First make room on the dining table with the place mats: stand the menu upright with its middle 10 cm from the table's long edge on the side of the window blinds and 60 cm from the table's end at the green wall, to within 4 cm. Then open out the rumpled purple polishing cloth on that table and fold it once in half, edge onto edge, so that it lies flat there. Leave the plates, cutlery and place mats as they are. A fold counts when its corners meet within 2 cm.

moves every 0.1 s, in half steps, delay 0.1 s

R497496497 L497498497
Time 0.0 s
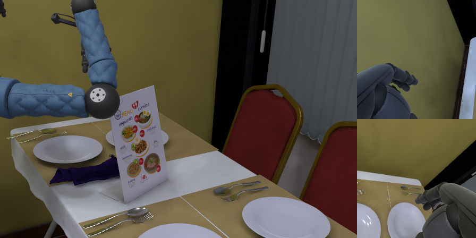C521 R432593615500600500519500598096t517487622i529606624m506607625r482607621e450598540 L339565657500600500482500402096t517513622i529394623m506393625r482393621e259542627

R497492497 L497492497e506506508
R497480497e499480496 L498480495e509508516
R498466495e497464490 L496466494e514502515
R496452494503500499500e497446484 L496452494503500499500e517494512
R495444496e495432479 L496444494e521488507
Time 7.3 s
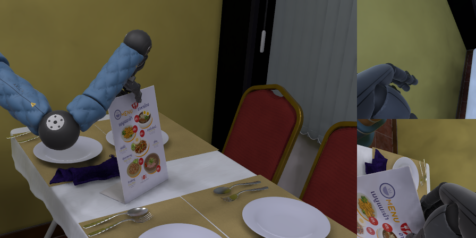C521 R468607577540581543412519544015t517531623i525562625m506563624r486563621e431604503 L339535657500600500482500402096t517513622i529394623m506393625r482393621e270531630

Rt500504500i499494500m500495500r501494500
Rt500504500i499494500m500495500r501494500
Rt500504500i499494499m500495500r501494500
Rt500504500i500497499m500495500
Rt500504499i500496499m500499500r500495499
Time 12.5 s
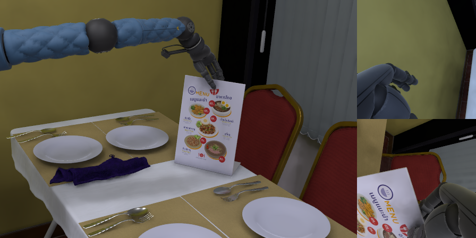C521 R530607623549581469527519594000t517539623i524553625m506553624r487550621e446559561 L339535657500600500482500402096t517513622i529394623m506393625r482393621e270531630

hold
hold
hold
hold
R494494494
hold
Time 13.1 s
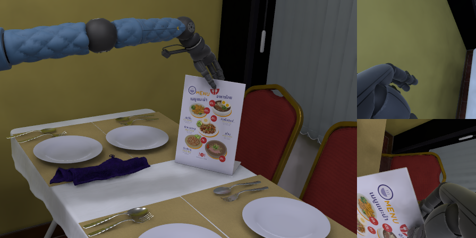C521 R530607623549581469527519594000t517539623i524553625m506553624r487550621e445559562 L339535657500600500482500402096t517513622i529394623m506393625r482393621e270531630

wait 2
Rt503519493i499487495m500498499r500498499
Rt501506498i500496499m500499500r500499500
Rt500499500i500501500m500501500r500501500
Rt500499500m500501500r500501500
Rt500499500i500502500m500502500r500502500
Rt500498500i500502500m500503500r500503500
Rt500494500i501507500m500506500r499507500
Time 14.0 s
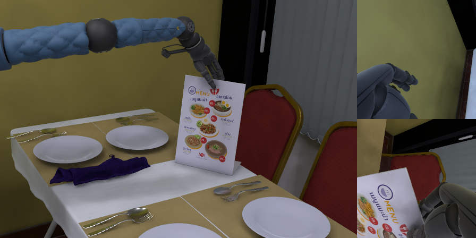C521 R530607623549581469527519594002t517536623i524556625m506555624r487552621e446559561 L339535657500600500482500402096t517513622i529394623m506393625r482393621e270531630

Rt500490500i501511499m500511500r499513500
Rt500492500
Ri500505500r499508500
Rm500502501
hold
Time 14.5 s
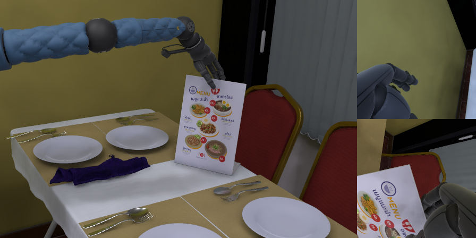C521 R530607623549581469527519594023t517527623i525567625m506566624r486566621e446559561 L339535657500600500482500402096t517513622i529394623m506393625r482393621e270531630

hold
hold
R496498499
R496498501
R496496501
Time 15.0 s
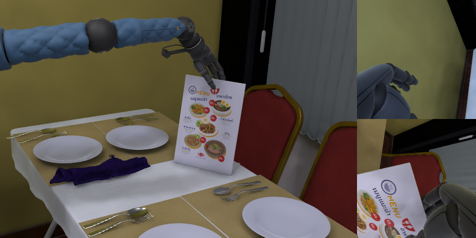C521 R530607623549582469527519594023t517527623i525567625m506566625r486567621e446559562 L339535657500600500482500402096t517513622i529394623m506393625r482393621e270531630

R494494500
R494490500
R487482502
R478472507
R471462509
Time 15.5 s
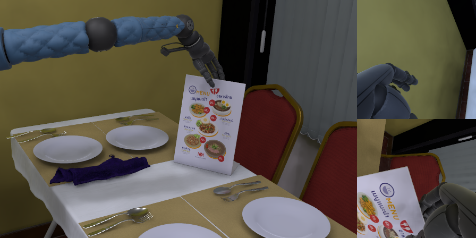C521 R529605624549581469527519594023t517527623i525567625m506566625r486567621e445559562 L339535657500600500482500402096t517513622i529394623m506393625r482393621e270531630

R466454511e496474494
R464452511e494472494
R465452509
R475464506
R482478504
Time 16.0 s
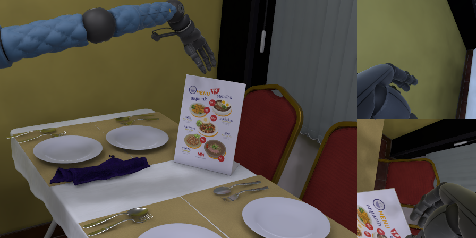C521 R521594628550581470527519594023t517527623i525567625m506566625r486567621e445552559 L339535657500600500482500402096t517513622i529394623m506393625r482393621e270531630

R489488500
hold
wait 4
R496496499
R496498501
hold
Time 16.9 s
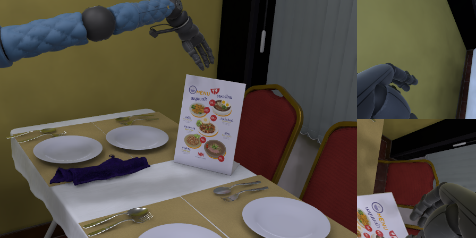C521 R520592629549581469527519594023t517527623i525567625m506566625r486567621e445551559 L339535657500600500482500402096t517513622i529394623m506393625r482393621e270531630

hold
hold
R485494488502498501500t500495500i500505500m500505500r500505500
R473494480503498503500t500494500i501506500m500507500r499506500
R453494464503496510500
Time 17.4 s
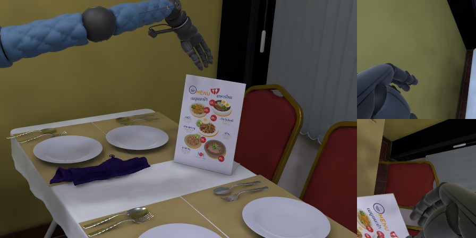C521 R518592628549582470526518595028t517525623i526569625m506569625r485569621e445551557 L339535657500600500482500402096t517513622i529394623m506393625r482393621e270531630

R436494454504496512500t500497500
R423496448505496515500
R420502444505494515500
R420516444505494517500
R421532447505494517500
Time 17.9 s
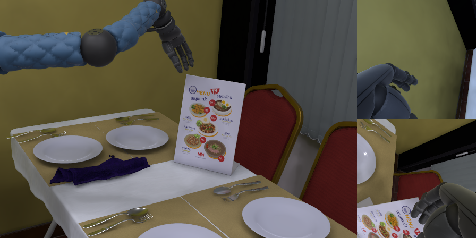C521 R500593615541588477520516597036t517521623i526573625m506573625r485573621e449562536 L339535657500600500482500402096t517513622i529394623m506393625r482393621e270531630

R425550448503494516500
R429564449501496515500e484588456
R432570451501496515500e476582453
R432570451502494513500e470578453
R436568454502494513500
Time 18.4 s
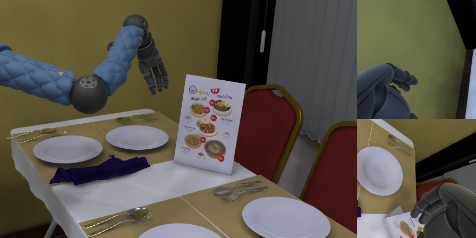C521 R481609602530594482513515598036t517521623i526573625m506573625r485573621e445588522 L339535657500600500482500402096t517513622i529394623m506393625r482393621e270531630

R437566457502496513500
R437568457502496513500
R436568454504496514500
R434570453504494514500
R432570453502494513500
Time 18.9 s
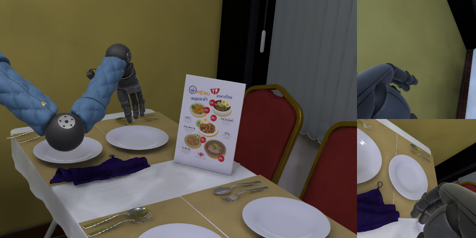C521 R464629590519597485507513599036t517521623i526573625m506573625r485573621e433608510 L339535657500600500482500402096t517513622i529394623m506393625r482393621e270531630

R434570453502494513500
R436570454504496514500
R437568457504496514500
R439564457502494513500
R442560460502494511500
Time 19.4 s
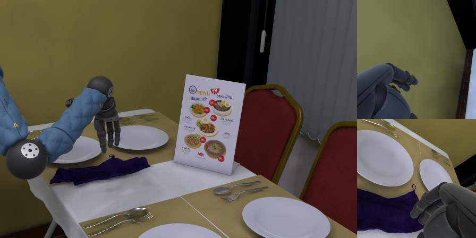C521 R446648578508599489500511599036t517521623i526573625m506573625r485573621e414621497 L339535657500600500482500402096t517513622i529394623m506393625r482393621e270531630

R449554465503496510500
R462538474502498507500
R476522483500498506500
R488508492
hold
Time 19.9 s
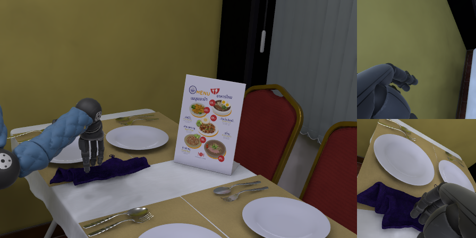C521 R435660571500600490496510599036t517521623i526573625m506573625r485573621e400625489 L339535657500600500482500402096t517513622i529394623m506393625r482393621e270531630

R499498497
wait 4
R500498500
hold
hold
hold
R498504499
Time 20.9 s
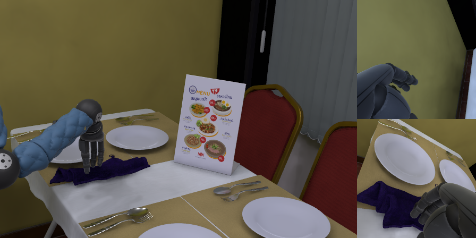C521 R436660571500599490497510599036t517521623i526573625m506573625r485573621e399625489 L339535657500600500482500402096t517513622i529394623m506393625r482393621e270531630

R498514499
R498528499
R497538501
R497540501
R498534499
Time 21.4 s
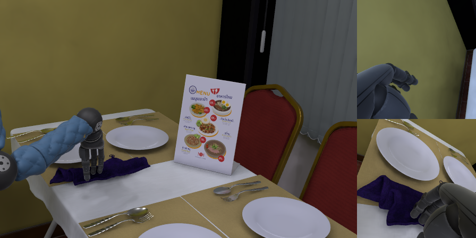C521 R436668572500599490497510599036t517521623i526573625m506573625r485573621e398626490 L339535657500600500482500402096t517513622i529394623m506393625r482393621e270531630

R503524492
R510512484
R520504473500496500500
R530498464501492498500
R539496456501490498500
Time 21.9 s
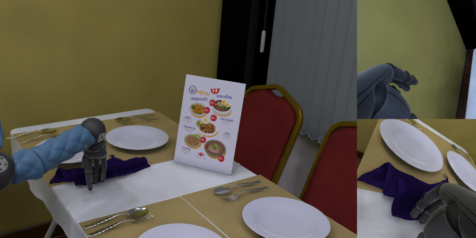C521 R439673568500599490494510599036t517521623i526573625m506573625r485573621e396626489 L339535657500600500482500402096t517513622i529394623m506393625r482393621e270531630

R543498451500490500500
R545498450500490500500
R543498449500490500500
R543496449500488500500
R543496449498488499500
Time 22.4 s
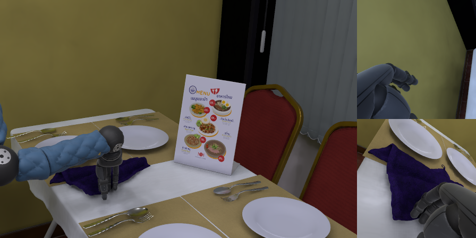C521 R451673555501600491485510598036t517521623i526573625m506573625r485573621e400621486 L339535657500600500482500402096t517513622i529394623m506393625r482393621e270531630

R539498454498490499500
R535498461500492500500
R525496471501494498500
R513496481
R505496491
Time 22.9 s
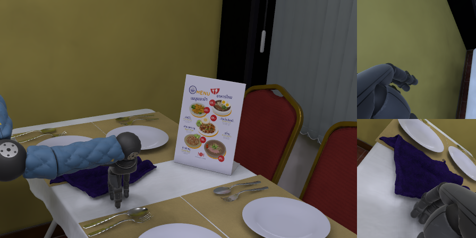C521 R461673545503600491477510597036t517521623i526573625m506573625r485573621e405617486 L339535657500600500482500402096t517513622i529394623m506393625r482393621e270531630

hold
R498498499
hold
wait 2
R498492506500496500500
R499484515502490501500
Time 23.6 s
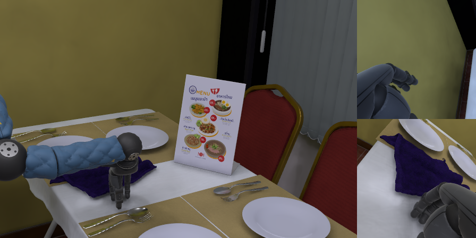C521 R462673544503599490477510597036t517521623i526573625m506573625r485573621e406617486 L339535657500600500482500402096t517513622i529394623m506393625r482393621e270531630

R502476530504482501500
R504474542506476502500
R506476549508470503500
R505482553507468505500
R505486557507466505500
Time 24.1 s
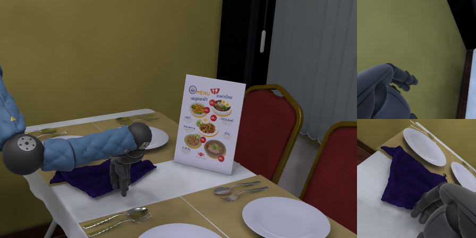C521 R463668555502600496456505590036t517521623i526573625m506573625r485573621e414615491 L339535657500600500482500402096t517513622i529394623m506393625r482393621e270531630

R506492561507464505500
R508496562507464505500
R507500560507466505500
R504504550507470505500
R503508539505476504500
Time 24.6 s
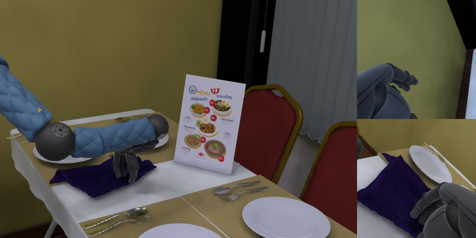C521 R465667572498600501430497571036t517521623i526573625m506573625r485573621e428613506 L339535657500600500482500402096t517513622i529394623m506393625r482393621e270531630

R502514524504486501500
R500518513502492501500
R499516504
R497510501
hold
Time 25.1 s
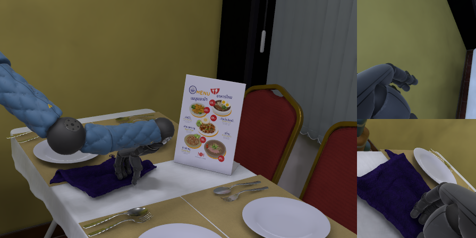C521 R466672577496600503422495563036t517521623i526573625m506573625r485573621e432613516 L339535657500600500482500402096t517513622i529394623m506393625r482393621e270531630

hold
hold
R499498497
hold
R498500499
hold
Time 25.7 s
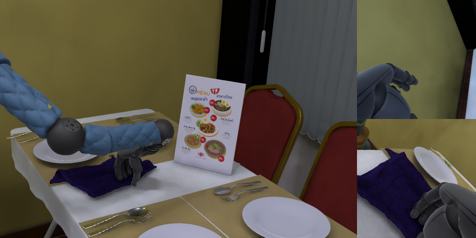C521 R466673577496600503423495563036t517521623i526573625m506573625r485573621e432614516 L339535657500600500482500402096t517513622i529394623m506393625r482393621e270531630

hold
R498498499
Rt500501500i500498500m500499500r500495500
R497498497t500505499i500496499m500498499r501493500
Rt500502500i500497500m500497500r500498500
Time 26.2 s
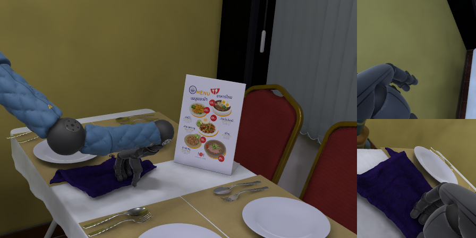C521 R466673577496600503423495563035t517521623i526572625m506573625r485570621e432614516 L339535657500600500482500402096t517513622i529394623m506393625r482393621e270531630

Rt500502500i500498500m500499500r500497500
R498498499t501506499i500496499m500498499r500498500
Rt501513497i499492498m500496498r500496500
R498498499t501513497i499492498m500496499
R498500499m500497500r500498500
Rt500503500i500498500m500498500r500498500
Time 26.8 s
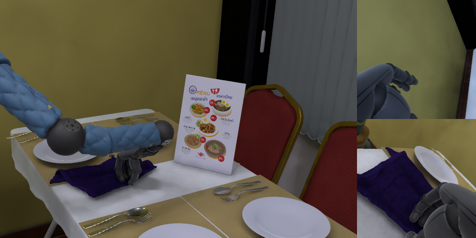C521 R466674577496600503423495563015t518534621i525563623m506568623r486565621e432614516 L339535657500600500482500402096t517513622i529394623m506393625r482393621e270531630

Rt500498501r500497500
R499498497t499496502i500501501m500499501
Rt499495502i500502501r500498500
R496500499r500498500
Rt500497501m500499500r500498500
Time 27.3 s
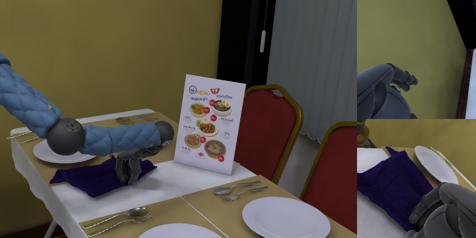C521 R466674577496600503423495563014t517534622i525562624m506566624r486561621e432614517 L339535657500600500482500402096t517513622i529394623m506393625r482393621e270531630

Rt500501500i500498500m500498500
Rt500504499i500496499m500497499r500499500
Rt501508498i500494499m500497499r500499500
Rt501509498i500495499m500497500r500499500
Ri500496499m500497500r500499500
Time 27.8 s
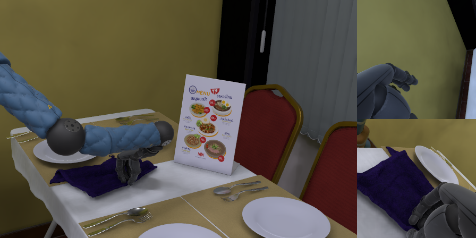C521 R466674577496600503423495563006t518538621i525558623m506562623r486559621e432614517 L339535657500600500482500402096t517513622i529394623m506393625r482393621e270531630

Rt500505499m500497500r500498500
Ri500496499r500497500
Rt500505498m500498499
hold
Ri500495499m500498500r500499500
hold
R499498497
R499496496t500506499m500498500r500499500
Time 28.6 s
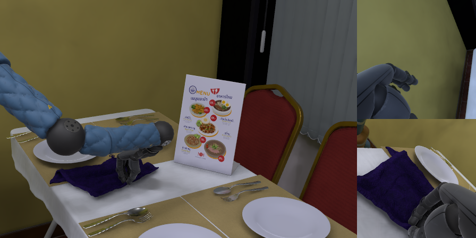C521 R466674577496600503423494563000t518541621i524556623m506559623r487555621e432614517 L339535657500600500482500402096t517513622i529394623m506393625r482393621e270531630

R500492494499500497500
R503490491i500495498r500499500
R508488484499500497500t501506498i499494498m500497499r500498500
R512488472499500496500
R516490465498500495500t501507497
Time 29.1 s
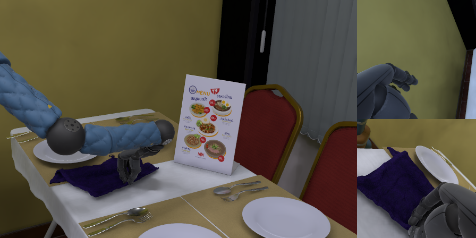C521 R467673575497600502423496563000t517542621i524556624m506557623r487554621e432613515 L339535657500600500482500402096t517513622i529394623m506393625r482393621e270531630

R521494459i499494498
R526494456499500497500
R526496456499500497500t501507498
R529498459
R532496464498498499500
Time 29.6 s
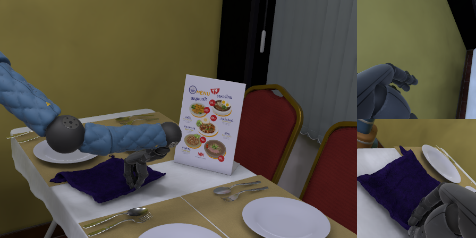C521 R474672564500600501422499563000t517542621i524556624m506556623r487553621e433611512 L339535657500600500482500402096t517513622i529394623m506393625r482393621e270531630

R530496470i499493498r500499500
R525496477
R519496481m500497500
R513496488499498497500t501508497
R505496493m500497499r500499500
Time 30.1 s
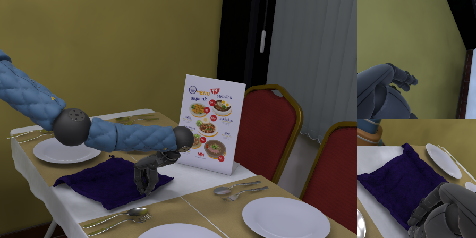C521 R482672557500600501422500563000t517542622i524555624m506556624r487552621e436607516 L339535657500600500482500402096t517513622i529394623m506393625r482393621e270531630

Ri499493498
hold
hold
Rt501508497m500497499
hold
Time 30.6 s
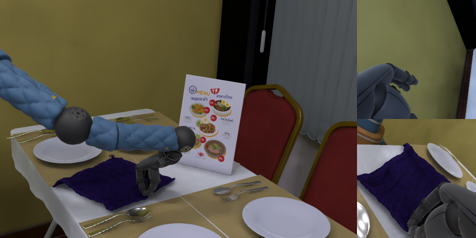C521 R483672556501600500421501562000t517543621i524552624m506556624r487551621e437607517 L339535657500600500482500402096t517513622i529394623m506393625r482393621e270531630

Rr500499500
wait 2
R501498498
R505498498499498497500
R510498497498494493500
R515498495499492491500
R522498493498492489500
R525498494496490486500
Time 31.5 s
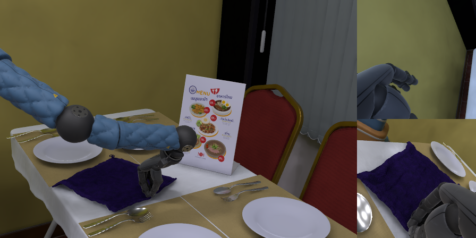C521 R485673556505600499419504559000t517543621i524552624m506556624r487550621e438606518 L339535657500600500482500402096t517513622i529394623m506393625r482393621e270531630

R523498495496490488500
R518498496495492490500
R514498496498494493500
R506498496499496496500
hold
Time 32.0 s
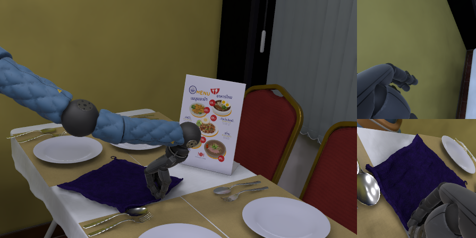C521 R492673555514599497416514552000t517543621i524552624m506556624r487550621e440603522 L339535657500600500482500402096t517513622i529394623m506393625r482393621e270531630

R499496497
hold
hold
hold
R491494501499500497500
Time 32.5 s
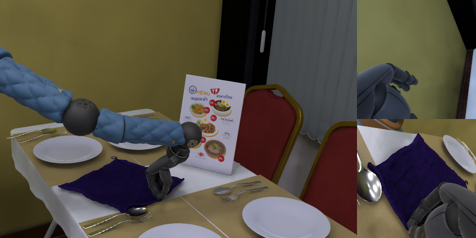C521 R493673555515599496416515552000t517543621i524552624m506556624r487550621e440603523 L339535657500600500482500402096t517513622i529394623m506393625r482393621e270531630

R486492504497500497500
R480490508496500494500
R474486512496500494500i500495498
R466486518494502494500
R458488523492502493500
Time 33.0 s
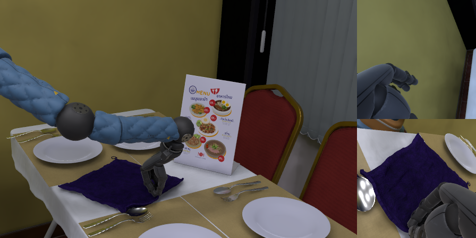C521 R489671557519598493416520551000t517543621i524552624m506556624r487550621e438604517 L339535657500600500482500402096t517513622i529394623m506393625r482393621e270531630

R453492526493502495500
R450494529494502498500e493504485
R447498530
R444500531498502499500
R444500531
